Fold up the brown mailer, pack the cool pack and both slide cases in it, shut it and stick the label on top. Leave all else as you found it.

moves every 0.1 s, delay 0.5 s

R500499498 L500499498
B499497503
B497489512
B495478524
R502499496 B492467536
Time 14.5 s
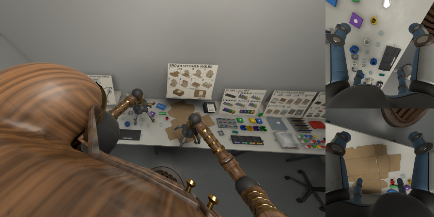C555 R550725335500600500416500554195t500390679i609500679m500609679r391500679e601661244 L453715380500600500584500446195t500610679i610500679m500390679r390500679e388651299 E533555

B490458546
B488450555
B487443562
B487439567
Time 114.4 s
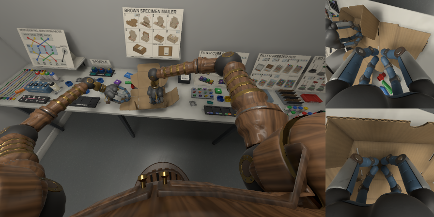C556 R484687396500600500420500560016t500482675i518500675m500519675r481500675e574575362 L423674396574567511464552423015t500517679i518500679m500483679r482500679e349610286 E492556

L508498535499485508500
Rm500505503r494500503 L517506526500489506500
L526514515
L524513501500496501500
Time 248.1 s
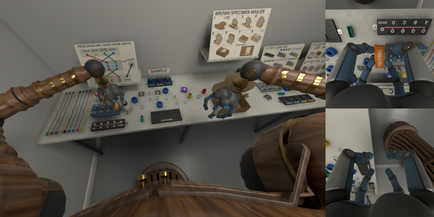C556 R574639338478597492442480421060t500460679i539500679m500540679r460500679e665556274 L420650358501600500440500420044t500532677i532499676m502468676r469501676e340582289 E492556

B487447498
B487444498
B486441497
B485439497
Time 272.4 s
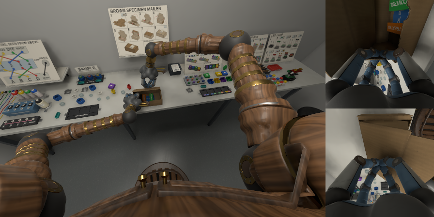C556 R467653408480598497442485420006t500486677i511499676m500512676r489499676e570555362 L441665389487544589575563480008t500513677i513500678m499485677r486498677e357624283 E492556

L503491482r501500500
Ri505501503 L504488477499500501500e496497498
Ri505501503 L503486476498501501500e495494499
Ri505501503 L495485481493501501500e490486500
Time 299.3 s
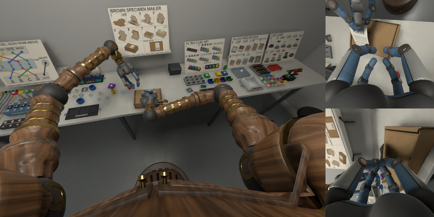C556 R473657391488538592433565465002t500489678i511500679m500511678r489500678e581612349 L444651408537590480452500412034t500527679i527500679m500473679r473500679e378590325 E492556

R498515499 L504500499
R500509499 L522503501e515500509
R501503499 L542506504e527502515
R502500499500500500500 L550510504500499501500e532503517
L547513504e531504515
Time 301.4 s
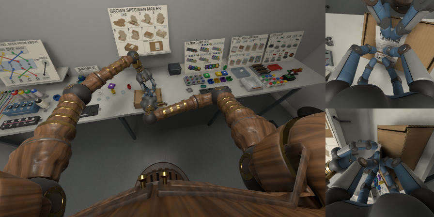C556 R472665391488538592433565465002t500489679i511500679m500511678r489500678e579616348 L473668411537591480453499412033t500525678i526500679m500473679r478500677e398598333 E492556

Rt500495500i507500500m500504500r495500500 Lr488499505
Rt500495500i508499500m500504500r496500500 Lt500499500r487499505
Ri508499501m499504500 Lr486499506
Ri506498501m499503500r498500500 Lr485499506
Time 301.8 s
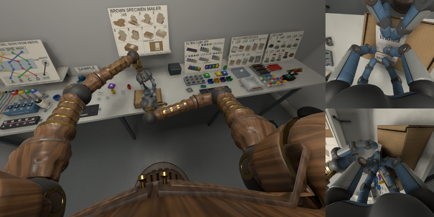C556 R472665391488538592433565465006t500487679i512500679m500513679r487500679e579616348 L473668411537591480453500412034t500527679i526500679m500473679r477500677e398598333 E492556

Rt500499500i505498501
Ri504498501 Lr484499506
R500499499t500499500i503499501r498500500 Lr483499506
R500499497
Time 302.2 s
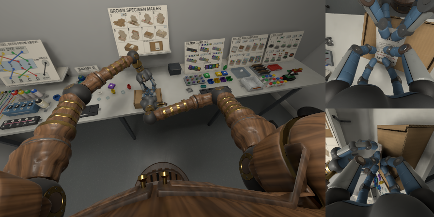C556 R472665392488538592433565465014t500483679i516501678m501517679r483500678e579616348 L473668411537591480453500412035t500528679i526500679m500473679r477500677e398598333 E492556

R500499495t500498500i503500501m500502500r497500500 Lr482499506
R501499493
R502498491t500497500i501499499m500504500r497500500 Lr481499507
R502497488t500497500 Lr480498507
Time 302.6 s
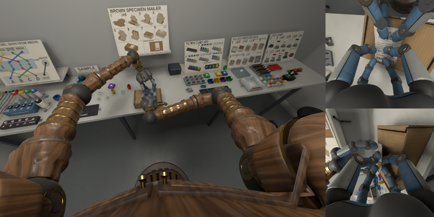C556 R472665392488538592433565465019t500481679i522500679m500519679r481500678e579616348 L473668411537591480453500412034t500527679i526500679m500473679r477500678e398597333 E492556

R502497486t500497500i500499498m500503500r497500500
R502497485t500496500i501498497m500504500r495500500e497500500 Lr479497508
R502497483r497500500 Lr478496508
R502496484t500495500i504500499m500506500r494500500
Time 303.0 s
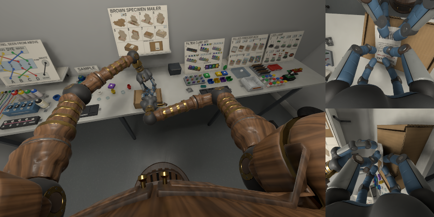C556 R472665390488537592433565465022t500479679i526501680m500521679r479500678e579616348 L474668411537591480453500412034t500527679i526500679m500473679r476501677e398597333 E492556

R502496485i502501501m500504501r496500501 Lr478496507
R502495484t500496500i503501501m500505501r495500501 Lr478496507
R502495484m500503500 Lr477495507
R501497489t500498500m500502500
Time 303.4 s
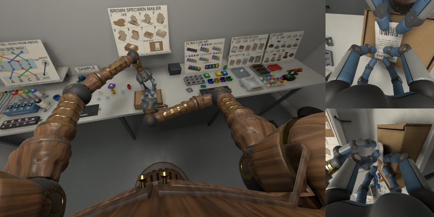C556 R472664386488537592433565465030t500475679i527500679m500524678r476500678e579617347 L474667411537591480453499412034t500527679i526500679m500473679r476502678e397597333 E492556

Lr476495507
hold
Lr476495507
hold
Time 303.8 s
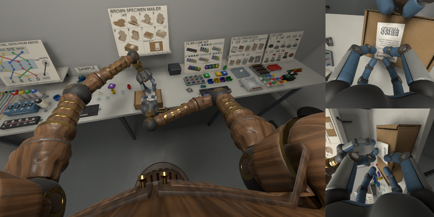C556 R473663379488538592433565465040t500470679i530500679m500530679r470500679e578618347 L473667411537591480453500412034t500527679i526500679m500473679r475501678e398598333 E492556

Lr475495508
R506506494500498500500t500505500i495500500m500495500r506500500
R516519484499493500500
R518530483499492500500t500509500i490500500m500490500r511500500 Lr474495508
R510535491499496500500t500505500i495500500m500495500r506500499 Lr474495508
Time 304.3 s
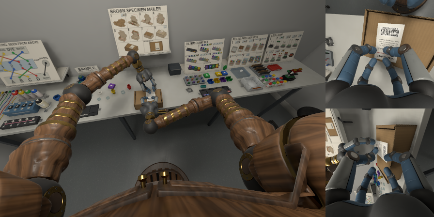C556 R474662377488538592433565465044t500468679i531500679m500531679r468500679e578618347 L474667411537591480453499412034t500527679i526500679m500473679r475501678e398597334 E492556

R502533498t500505500i494500500m500494500r507500499
R499527501t500505500i494500500m500494500r505500500
R499519504t500505500r504500500 Lr474495508
R498511508t500503499i495500498m500495498r505500498 Lr474495508
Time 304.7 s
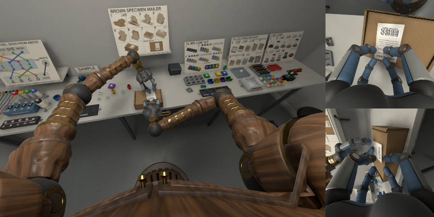C556 R478668373483538591435565460035t500473679i527500679m500527679r473500679e582618346 L474667411537591480453500412034t500527679i526500679m500473679r475500678e398597334 E492556

R498504509t500501500i499500500m500499500r501500500 L500505496500499499500
L503505491500497499500r474495508
R500500501 L505505486500496500500r474495508e490506494
Re499496503 L506506483500496499500r476498507e489507493
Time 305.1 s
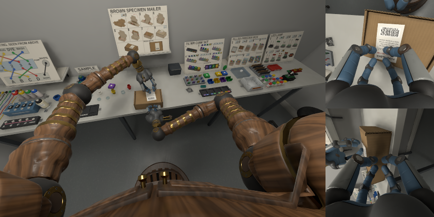C556 R479681372481539590436565459020t500480679i520500679m500520680r481500679e585622343 L474667411537591480453500412034t500527679i526500679m500473679r474500678e398597334 E492556

L507507482499496499500r478500507e491509493
Rm500500499 L506508481498497499500r479505507
R500499500 L505508481r481508507
Rt500498502 L505508481r482511507
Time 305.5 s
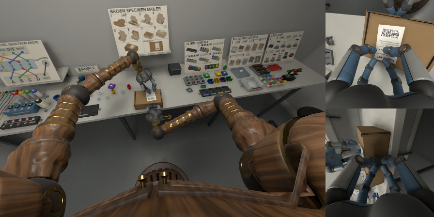C556 R478683374481539590436565459016t500483678i518500679m500518679r482500679e584622343 L474667410537591482456500410034t500527679i526500679m500473679r471496679e396598332 E492556

Rt500497502 L505508481r483512507
L505508481r483514507
Rt500496502 L505508480r484515507
L505508479r484516507
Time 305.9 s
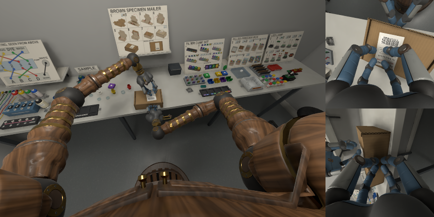C556 R478683375481539590436565459014t500484678i518500679m500518679r482500679e584622344 L476667404538591485461501408034t500527679i526500679m500473679r469489679e390599329 E492556

Rt500495502 L504508480r483515507e495507494
L504507482r484513506e496505495
L504506482
Rt500495502 L504506482
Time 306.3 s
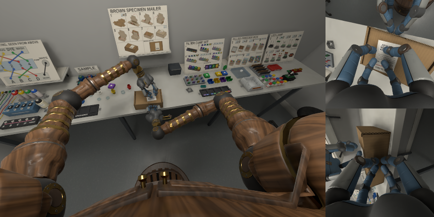C556 R478683374481539590436565459014t500484678i518500679m500518678r482500679e584622344 L477667398538591485461502408034t500527679i526500679m500473679r471490679e386601326 E492556

Rt500494503 L504506481r483509505
L504506481r483508505
L504506481r483507505
L504506482r484506505
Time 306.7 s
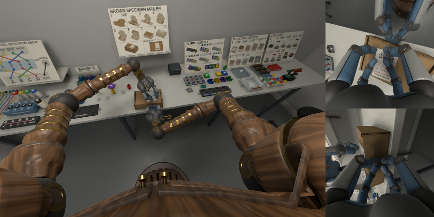C556 R478683374481539590436565458015t500484678i518500679m500518678r482500679e584622344 L479667391538591485461501408034t500527679i526500679m500473679r473500680e383603324 E492556

Rt500494503 L503502486r484504505
L502497492r485504505e499499500
L500493497e500496502
L499490499r489503503e501495503
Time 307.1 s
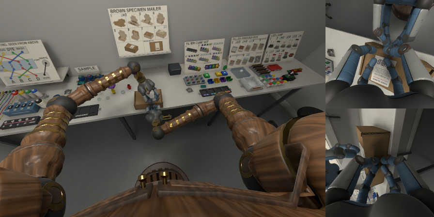C556 R478683374481539590436565458015t500483678i518500679m500518678r482500679e584622344 L480668385538591485461501408034t500527679i526500679m500473679r472503680e380605321 E492556

L499491499r494502501e500495502
L500494499r502500499
Lr507499498
Rt500499500 Lr512496496
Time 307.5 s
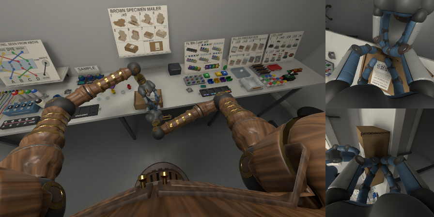C556 R478683374481539590436565458016t500482679i518500679m500518678r482500679e584621343 L481666381539591484461501408034t500527679i526500679m500473679r467503682e379606320 E492556

Rt500501499 Lr511496496
R504497495497500499500t500496499i505500500m500505501r495500500 L495492499t500503500i504500500m500496500r505497497
R511491488492500498500t500497498m500505500 L484479500
R519484488488500497500t500498499r495500500 L475472500t500505500i505500500m500495500r497500500
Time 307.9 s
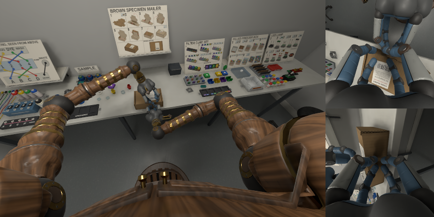C556 R478682374481539590436565459020t500478681i518500679m500518678r482500679e584621343 L481664380539591483461500408034t500527679i526500679m500473679r460504683e378604320 E492556

R527480495487500497500t500497499i506500500m500506500r494500500 L471474499i504500500r497500500
R536477502488500498500t500497500r495500500 L469479498t500504500i504500500m500496500r496500500e482488491
R544476506489500498500t500494500i507500500m500507501r493500500 L467481498500500500500t500503500i504500500r497500500
R548475508490500498500t500497500i504500500m500504500 L464482497t500504500i504500500m500496500r496500500
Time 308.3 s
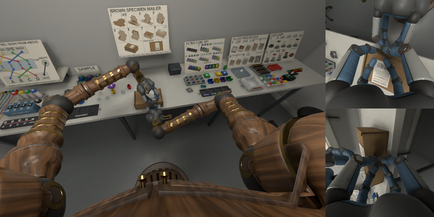C556 R479682373482542589437564456024t500477680i520500679m500520679r480500679e585621343 L479661380539591483461500408037t500529679i528500679m500471679r471500679e378603320 E492556

R550476509490500498500t500494500i507500500m500507500r493500500 L462485496i503500500r496500500
R549478512490500498500t500496500i504500500m500504500r496500500 L460487494t500504500i504500500m500496500r495500500e481493485
R548481516490500498500t500493500i508500500m500508500r492500500 L458489494e481492484
R547483520490500497500t500497500i504500500m500504500r496500500 L457492494t500503500i503500500m500497500e482495482
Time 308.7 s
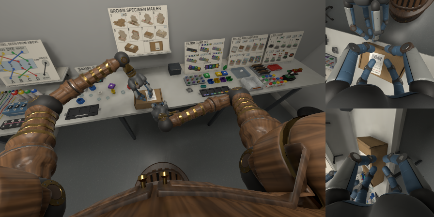C556 R493674372483558580439558445034t500473679i526500679m500526679r474500679e599612343 L466651380539591484461500408047t500533679i533500679m500467679r467500679e370598316 E492556

R547484523490500497500t500494500i506500500m500506500r494500500 L457495493e483498481
R536488519492500499500t500496500 L467498493e487497486
R517494508 L485499496e496499496
R504498501
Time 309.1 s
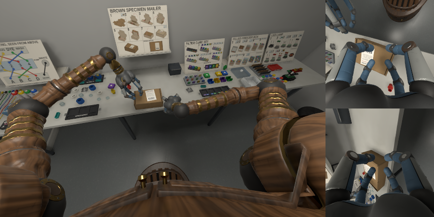C556 R513664376485570570441550437046t500467679i533500679m500533679r467500679e622593337 L449644379539591484461500408055t500538679i537500679m500463679r462500679e360595309 E492556

R500500500500501499500
hold
R499499499500500500500
R500499498
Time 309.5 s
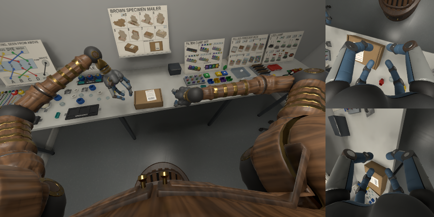C556 R531659385487578561442544431059t500460679i539500679m500539679r461500679e638573328 L433643377539591484461501408060t500540679i539500679m500461679r461500679e352594300 E492556

hold
hold
hold
R499500499
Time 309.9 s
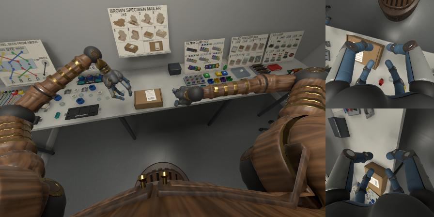C556 R531659385487579560442544431060t500460679i539500679m500539679r461500679e638572328 L433643377539591484461500408060t500540679i540500679m500461679r461500679e352594300 E492556

R499500499
R500500499
hold
hold
hold
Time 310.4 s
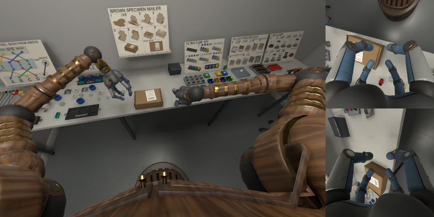C556 R531659385487579560442543431060t500460679i539500679m500539679r461500679e638572327 L433643377539591484461500408060t500540679i540500679m500461679r461500679e352594300 E492556

hold
hold
hold
hold
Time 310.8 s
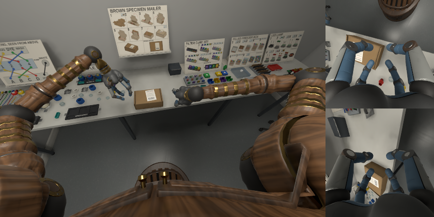C556 R531659385487579560442543431060t500460679i539500679m500539679r461500679e638572327 L433643377539591484461500408060t500540679i540500679m500461679r461500679e352594300 E492556

hold
hold
hold
hold
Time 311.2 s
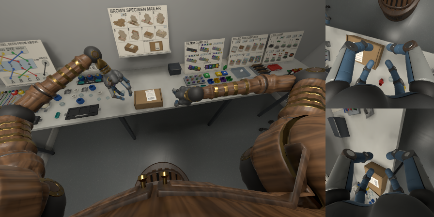C556 R531659385487579560442543431060t500460679i539500679m500539679r461500679e638572327 L433643377539591484461500408060t500540679i540500679m500461679r461500679e352594300 E492556

done
